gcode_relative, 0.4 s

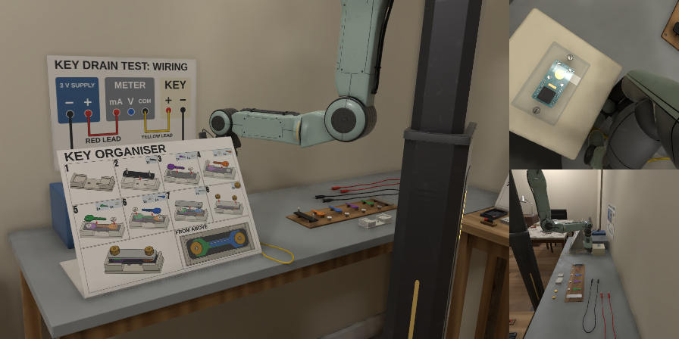R 454 8 836, 33 51 -80, -45 -66 -60, 0, tips 19 44 128, 24 67 132, 8 54 76, -13 52 67. Base. Camera -211 1064 1265, 43 -87 -23, -89 -45 3

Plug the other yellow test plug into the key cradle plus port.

G91 G1 X-8.8 Y3.5 Z0.1
